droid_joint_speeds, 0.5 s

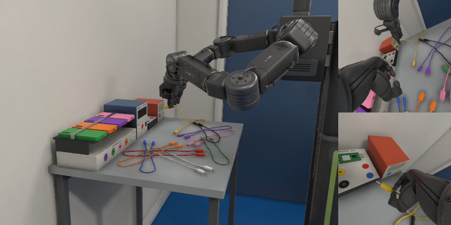R joints 81 15 -107 77 58 -80 137, 590 -65 901, 9 24 -97, 48 -86 -17, 0, tips 14 30 90, 16 45 92, 6 37 57, -8 35 50, -18 34 46. L joints 41 49 -40 106 72 -69 -15, 512 184 981, 0 0 -100, -59 81 0, 6, tips 15 -26 91, 15 -52 92, 5 -37 62, -8 -34 55, -18 -33 50. Torso joints 784. Base. Camera 174 1392 1255, 27 -93 -24, -96 -28 1

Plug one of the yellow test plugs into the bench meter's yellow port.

[0.05, 0.19, -0.38, -0.15, 0.46, 0.44, 0.45, 1.00, 0.000, 0.002, 0.000, 0.000, -0.002, -0.002, 0.000, 0.000, -0.002, -0.002, 0.000, -0.004, 0.000, 0.000, 0.000, 0.00, 0.00, 0.00, 0.00, 0.00, 0.00, 0.00, 0.93, 0.000, 0.000, 0.000, 0.000, 0.000, 0.000, 0.000, 0.000, 0.000, 0.000, 0.000, 0.000, 0.000, 0.000, 0.000, 0.000, 0.000, 0.000, 0.000]
